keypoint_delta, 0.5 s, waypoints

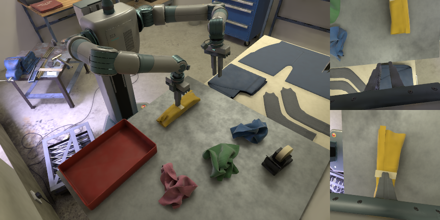R 28 831 815, 0 100 0, 68 0 -73, 0. L 250 730 936, 12 99 -12, -69 17 70, 24. Base. Camera 887, -4 73 68, 100 5 0

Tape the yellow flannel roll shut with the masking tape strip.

R500494498489499510509499490 L500500500500501499500501499 B500500500
